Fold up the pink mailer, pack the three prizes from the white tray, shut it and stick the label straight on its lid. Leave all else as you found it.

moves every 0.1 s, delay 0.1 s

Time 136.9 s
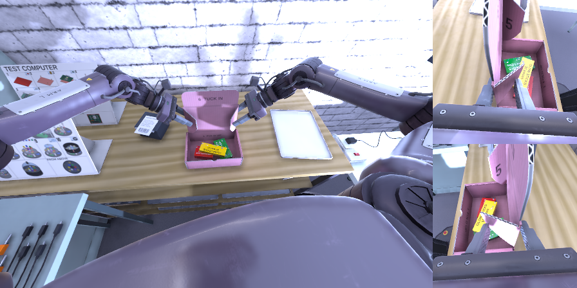C556 R517611355426567495494500600039e612552296 L474611353574567503505500400018e398546277 E482556

R497499500500501500490 L502499500500500499500
R498500499500500500491
R499500499500500500494
hold
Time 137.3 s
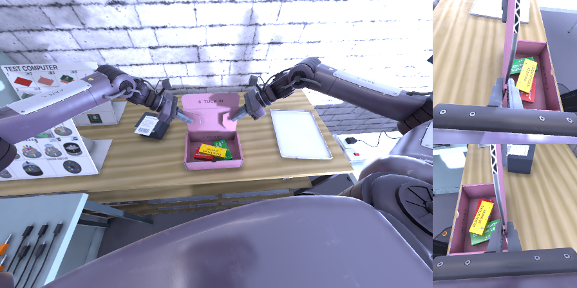C556 R516611356426567495494500600015e612552297 L475611354575567503504500400007e399546277 E482556

R499499499500500500478
hold
R499499498
hold
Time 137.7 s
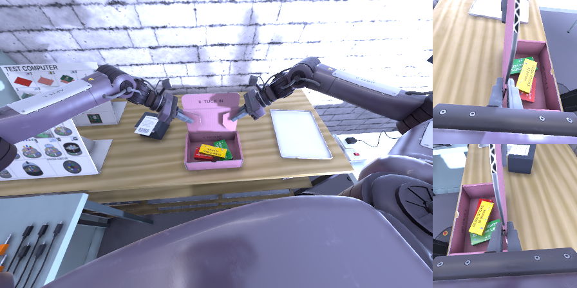C556 R516611356426567495494500600007e612552297 L475611354575567503504500400006e399546278 E482556

hold
hold
R499499498500501500510
hold
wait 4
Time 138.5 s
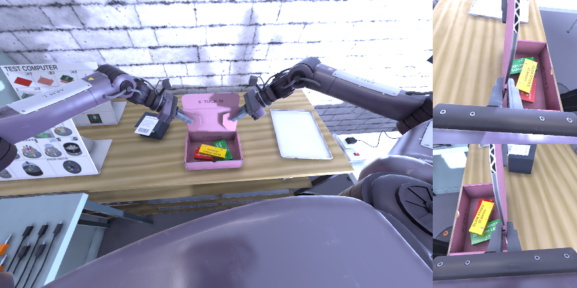C556 R516611356426567495494501600017e612552297 L475611354575567503504500400006e399546277 E482556

R500499499501501500533
R502499498
R507498497500500500500
R523490498 L500499499500503500500
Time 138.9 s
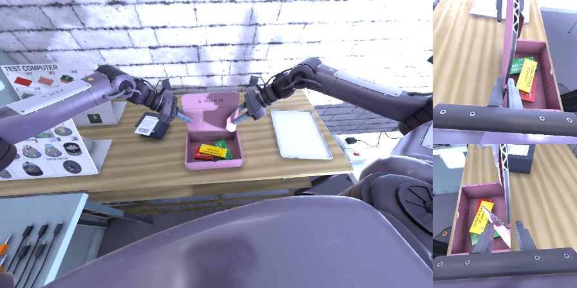C556 R517611356426567496494500600050e613552295 L475611354575567503505500400006e399546277 E482556

R538480501 L500499499500505500500
R537469503501500499500
R525460504501500498530
R506454504503500496500
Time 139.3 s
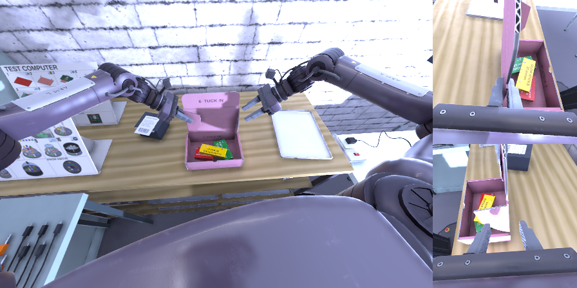C556 R531601357427568497495499600050e616549289 L475611354575567500500500400006e400546279 E482556

R490450505505501493500
R481450506506501492500 L498499498500501500500
R477454507506501492500
R466468507505501492500e474479529
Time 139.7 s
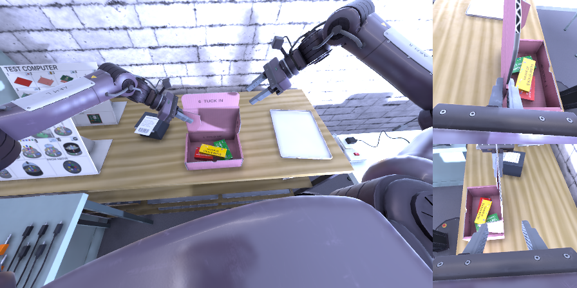C556 R528580360433575503496492600073e611544297 L475611354574567500500500400006e401545279 E482556

R454482507505501492500e470476530
R449490508506501492500e466475529
R448494508507501492500e462477528
R448494507507501492500e457479527
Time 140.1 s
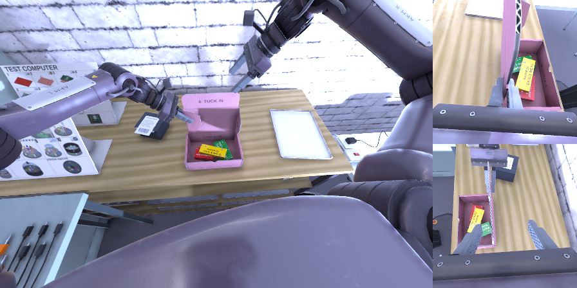C556 R508572364444582510496485599080e597534309 L475611354574567500500500400006e401545279 E482556

R448495507506501493500e453478524
R448495507506501493500e449474519
R450498507506501493500e447478516
R463515503504501495500e462495513
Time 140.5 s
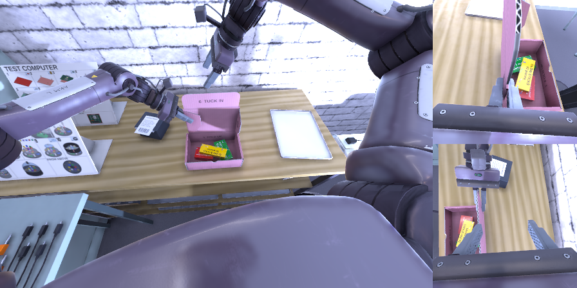C556 R485570368454587518494477597080e577523318 L475611354574567500500500400006e401545279 E482556

R477530498e480509510
R492523490
R501508482
R503503477
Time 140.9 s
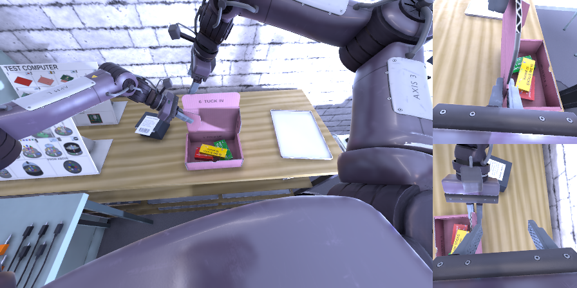C556 R477579367457588521495474597079e574526319 L475611354575567499499500400006e402545279 E482556

R502506476
R501511479
R501516481
R501520485
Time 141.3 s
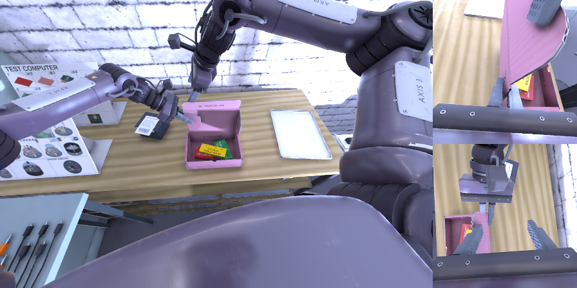C556 R477582358456587521495474596079e577528320 L475611354574567500499501400007e401545280 E482556

R501522489
R500522494
R500520497
R500512499
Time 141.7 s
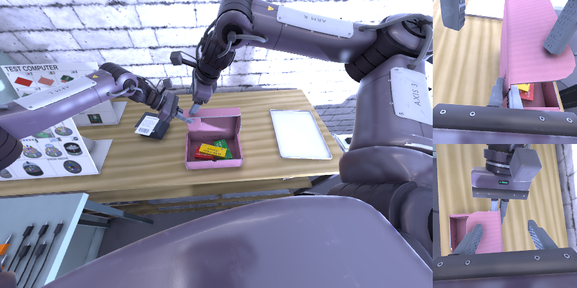C556 R477590354456588520495475597080e579532320 L475611354574567499499500400006e402545280 E482556

hold
hold
hold
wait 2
L500497497
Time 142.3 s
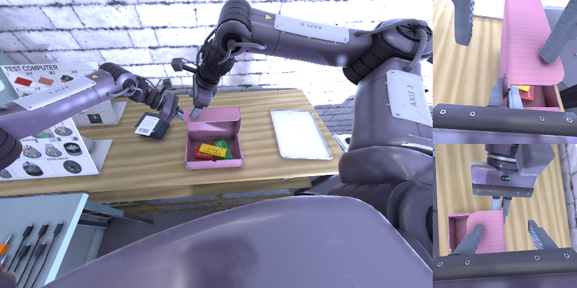C556 R477592354456588520494475597080e579532320 L475611354574567499499500400006e401545279 E482556

L500497496
hold
R501501500
hold
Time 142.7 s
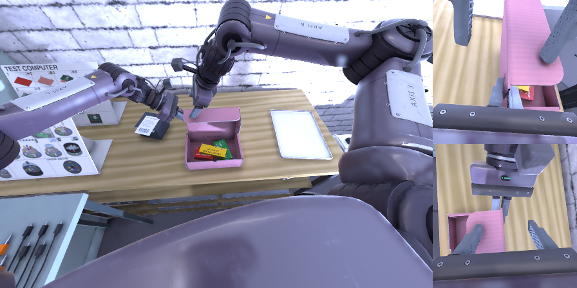C556 R477592354456588520494475597080e579532320 L475611353574567500500500400006e401545279 E482556

L500499498500500500500
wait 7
L500499499500500500510
hold
hold
hold
L500499498500500500537
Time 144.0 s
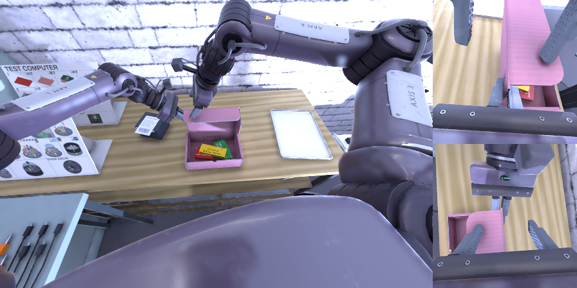C556 R477592354456588520494475597079e579533320 L475611354574567500500500400017e401545279 E482556

L499499497500498500500
L496499496500495499500
L482499495500496499500
L462499495500498500460
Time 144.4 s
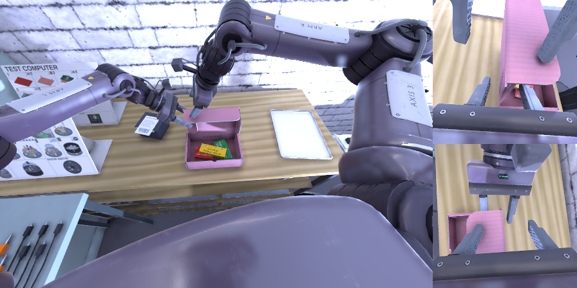C556 R477592354456588520494475597080e579533320 L473611353575567503504500400050e397546276 E482556

L459508504500499500460
L471522518500500500460
L493533523500501501460
R501501501501500500500 L513538520500500503469
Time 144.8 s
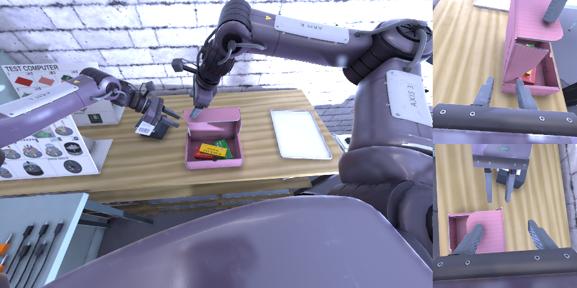C556 R478592354457588520494475597080e579533321 L459617358574567504505500400023e401549280 E482556

L528540510500500504500
L535537500500500503500
L529526492501499502500
L515512486501499501500
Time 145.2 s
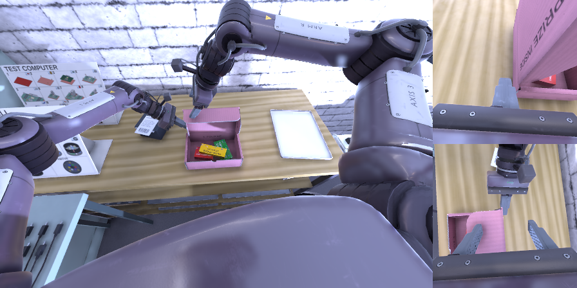C556 R477592354456588521494474596080e579532320 L471634361572570503505499400000e410557284 E482556

R501505490 L503502487
R502512474 L500500493
R503519465
R503523464
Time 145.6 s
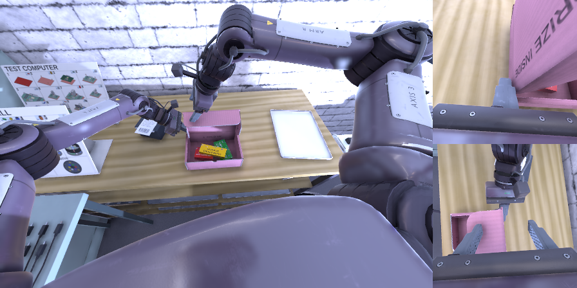C556 R478595347457588521494474596080e581535319 L473636358571570504505500400000e407558282 E482556

R503528468
R502533472e500511502
R502535477
R501535484
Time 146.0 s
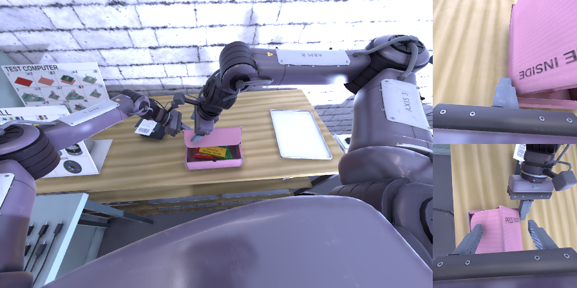C556 R478608333456587521495474596080e582540320 L473636358571570504505500400000e407558283 E482556

R501533490
R501529495
R501525497
R501521498
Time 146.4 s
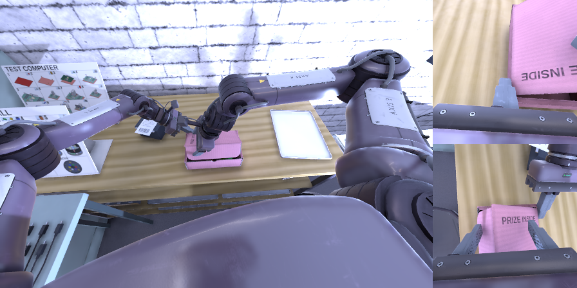C556 R479621329456588520494475597080e582546321 L473636358571570504505500400000e407558283 E482556

R501516499
R501515500
R501512501
R501511500
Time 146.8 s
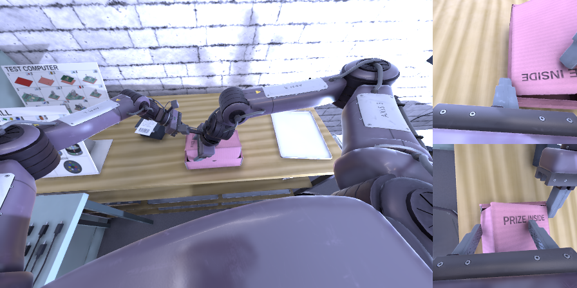C556 R478626328456587521494474596083e581549321 L473636358571570504506500400000e407558283 E482556

hold
hold
R501505501e497499502
R501500502e497496502
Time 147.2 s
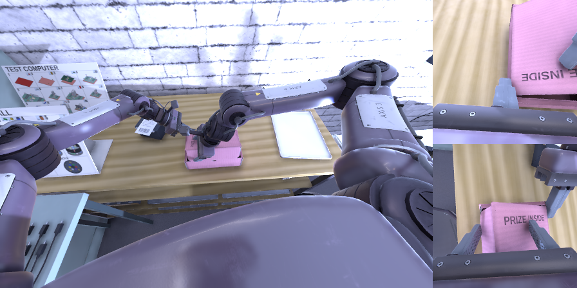C556 R478626328456587522495473596083e581549321 L473636358571570504506500400000e407558283 E482556

R501500505e498498502
R501501506e499500501
R501504504
R501506502
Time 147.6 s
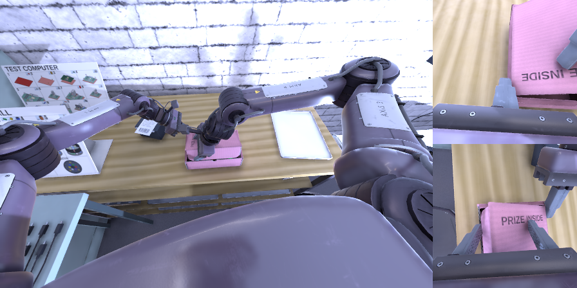C556 R479626329456587521494474596081e581548321 L473636358571570504506500400000e407558282 E482556

R501506499
R501506497
R501505497
hold
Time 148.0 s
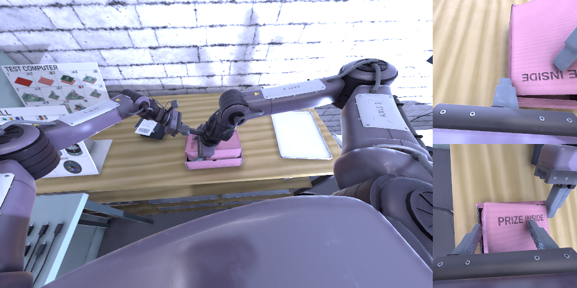C556 R479628329456587522494473596082e581549321 L473636358571570504506500400000e407558282 E482556

hold
R501502495494500499500
R501503492488500499504 L498497499500500501500
R501504491487500499500 L487487507503500502500
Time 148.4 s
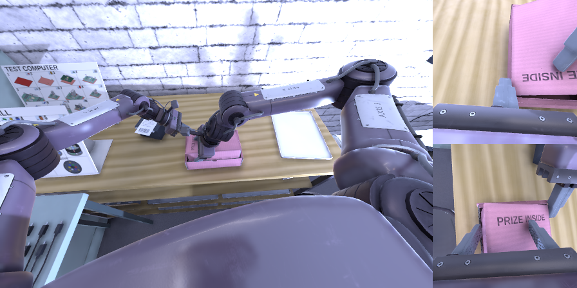C556 R479628328457588517494478597081e581549321 L473636358571570504505500400000e407557282 E482556

R501505494488500499508 L475475514506500504536
R501506495490500499500 L467469510513499509500
R501506497493500499500 L464469501519498513500e465471475
R501506497495500499500 L459477491521498515500
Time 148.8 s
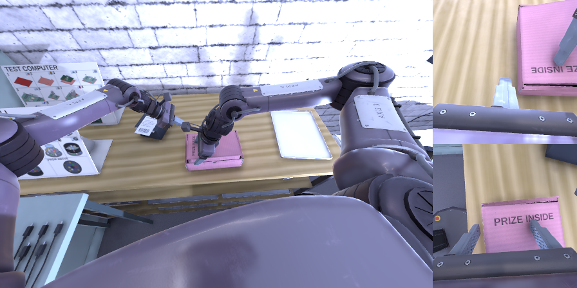C556 R479630325457590504494492600088e581550321 L463627362565575512506511401000e402551279 E482556

R500505497496500499500 L456488485521498515500
R500505498497500499500 L455496482521498515500
R502503499497500499500 L455501481521498515500
R508488502 L456502481521498514500
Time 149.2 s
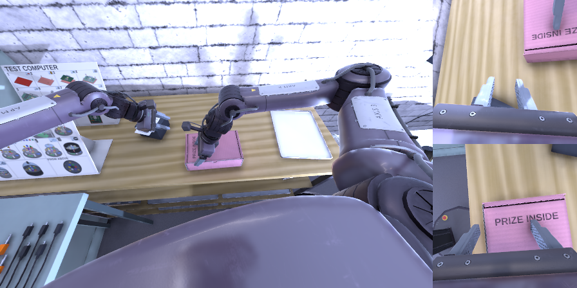C556 R479632325458591499494498600089e581551321 L442621356544579543501547412036e381543257 E482556

R516473506e515485494 L455502480521498514500e477505454
R528474511e525485488 L456501480521498515500e481505453
R540486514499500500460e533493483 L458503482520498514500
R545493517499500500460e535498480 L464514489515498511500
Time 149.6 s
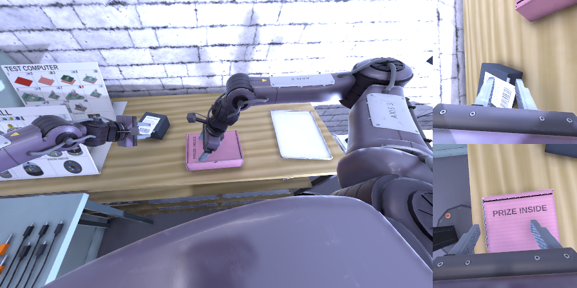C556 R486624328458591498494500600088e588547318 L424622349528570566492570429036e373545240 E482556

R545496518500500500460e532499478 L473523497509499507500
R544497519e529498478 L485518500
R543495518500500500460
R544494517500500500460
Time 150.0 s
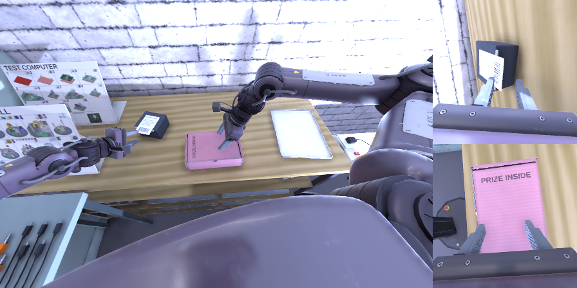C556 R508620337458591497494500600055e605545305 L412628347519562576485579440036e371549232 E482556

R545495516500500500460
R544495516500500500460
R541496515500500499460
R525498509501500499467 L500500500
